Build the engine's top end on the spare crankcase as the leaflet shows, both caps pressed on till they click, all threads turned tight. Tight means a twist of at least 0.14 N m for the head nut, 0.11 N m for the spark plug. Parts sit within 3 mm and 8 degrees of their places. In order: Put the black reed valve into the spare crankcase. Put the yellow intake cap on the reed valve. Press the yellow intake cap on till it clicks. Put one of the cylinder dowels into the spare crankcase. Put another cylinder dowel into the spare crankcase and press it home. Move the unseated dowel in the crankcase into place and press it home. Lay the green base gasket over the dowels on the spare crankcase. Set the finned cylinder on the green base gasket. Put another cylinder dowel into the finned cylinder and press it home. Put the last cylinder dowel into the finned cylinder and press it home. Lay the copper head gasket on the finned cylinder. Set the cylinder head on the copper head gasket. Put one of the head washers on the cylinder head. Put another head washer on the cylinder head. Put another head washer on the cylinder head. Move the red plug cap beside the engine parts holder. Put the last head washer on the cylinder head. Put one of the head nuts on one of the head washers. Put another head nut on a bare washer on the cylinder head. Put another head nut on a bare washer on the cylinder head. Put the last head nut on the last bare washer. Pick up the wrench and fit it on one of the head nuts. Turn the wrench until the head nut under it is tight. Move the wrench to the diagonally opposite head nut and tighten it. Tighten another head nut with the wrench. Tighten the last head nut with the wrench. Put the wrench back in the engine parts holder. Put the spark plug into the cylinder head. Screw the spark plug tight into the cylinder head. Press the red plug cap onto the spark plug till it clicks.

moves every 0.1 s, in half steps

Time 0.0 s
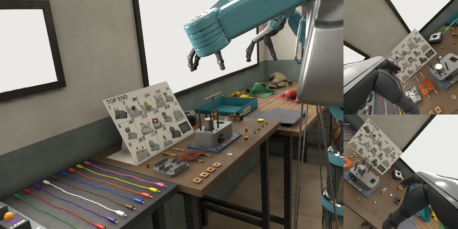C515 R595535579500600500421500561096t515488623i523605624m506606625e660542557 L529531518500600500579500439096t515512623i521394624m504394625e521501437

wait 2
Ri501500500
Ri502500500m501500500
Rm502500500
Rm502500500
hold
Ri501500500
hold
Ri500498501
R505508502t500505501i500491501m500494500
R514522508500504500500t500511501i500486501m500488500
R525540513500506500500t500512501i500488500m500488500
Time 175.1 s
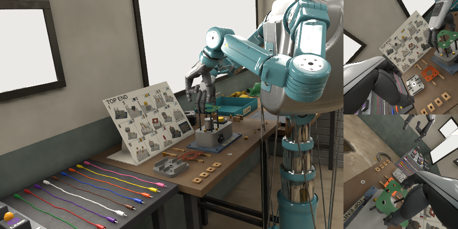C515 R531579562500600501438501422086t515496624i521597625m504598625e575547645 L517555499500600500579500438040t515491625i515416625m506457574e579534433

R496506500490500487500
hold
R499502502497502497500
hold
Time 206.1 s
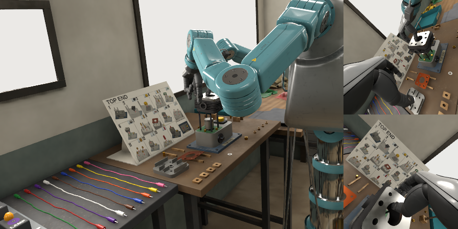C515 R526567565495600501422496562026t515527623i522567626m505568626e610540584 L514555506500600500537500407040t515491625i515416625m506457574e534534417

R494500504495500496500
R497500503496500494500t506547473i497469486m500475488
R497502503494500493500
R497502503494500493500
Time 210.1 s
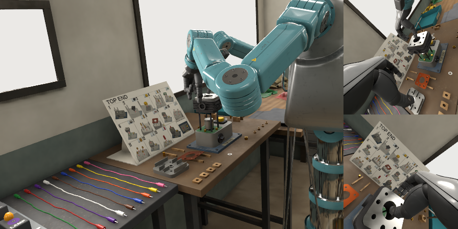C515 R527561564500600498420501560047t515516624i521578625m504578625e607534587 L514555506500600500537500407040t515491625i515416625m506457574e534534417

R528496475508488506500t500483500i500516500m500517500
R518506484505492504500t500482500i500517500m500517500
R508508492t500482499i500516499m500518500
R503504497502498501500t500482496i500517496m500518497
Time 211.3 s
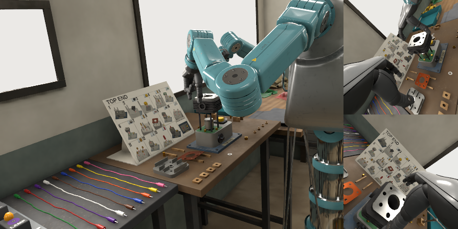C515 R531561560496600502416496554096t515478618i521616618m504617620e610537588 L514555506500600500537500407040t515491625i515416625m506457574e534534417

hold
R501514498
R501528498
R501534498
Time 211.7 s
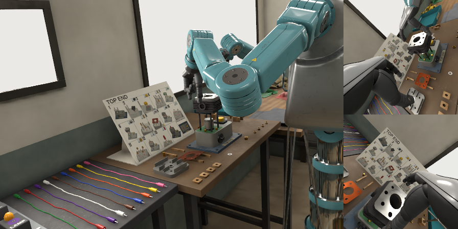C515 R531564560496600502416496554096t515478618i521616618m504617620e610538588 L514555506500600500537500407040t515491625i515416625m506457574e534534417

R500532500
R502534501
R500532500
R500530500
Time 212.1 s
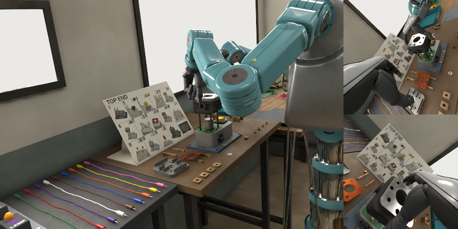C515 R531570560496600502416496554096t515478618i521616618m504617620e612541587 L514555506500600500537500407040t515491625i515416625m506457574e534534417

R500526500
R500516500
hold
hold
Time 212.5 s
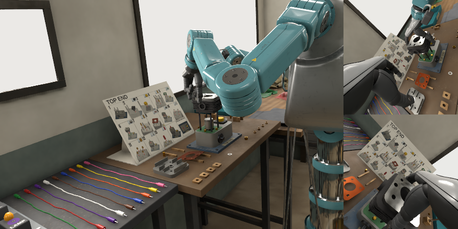C515 R531574560496600502416496554096t515478618i521616618m504617620e613543587 L514555506500600500537500407040t515491625i515416625m506457574e534534417

Rt500503501i500496502m500496502
Rt500508504i500491505m500490505
Rt500511505i500488506m500487505
Rt500505503i500491504m500488503
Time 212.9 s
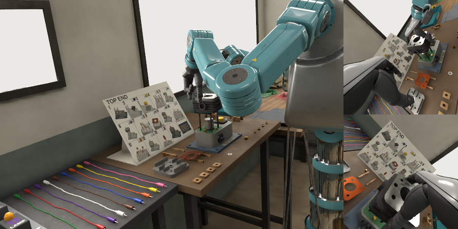C515 R531574560496600502416495554096t515481620i521612621m504606624e613543587 L514555506500600500537500407040t515491625i515416625m506457574e534534417

Rt501497498i500500499m500489501
Rt501511503i500491503m500496501
Rt501535507i499478506m500489502
Rt502555503i499465506m501482501
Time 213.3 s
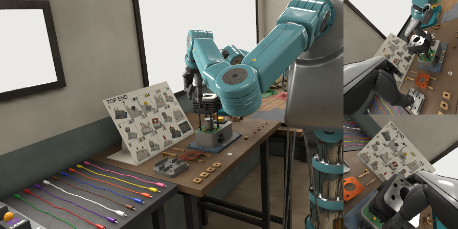C515 R531573560496600502416495554096t515486621i521609622m504604625e613542587 L514555506500600500537500407040t515491625i515416625m506457574e534534417

Rt502558499i499460504m501477500
Ri499459504m501476499
Rm500475500
hold
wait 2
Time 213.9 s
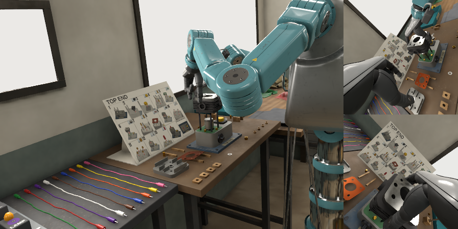C515 R532573560496600502416495554096t515490623i521609622m504606625e613543587 L514555505500600500537500407040t515491625i515416625m506457574e534534417

R497500501501504498500m501472499
R497492503501508498500e491490500
R497486503499510497500
R496482505498508499500t501550497i499457504
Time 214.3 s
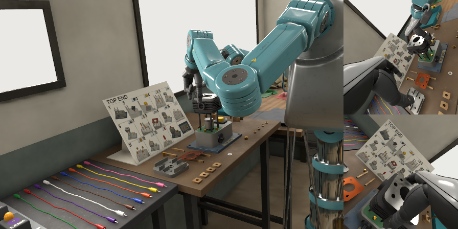C515 R532573560497600503418496557096t516492623i521609621m504606625e612542586 L514555506500600500537500407040t515491625i515416625m506457574e534534417

R495480507500508500500
R494480508502508501500
R493484506
hold
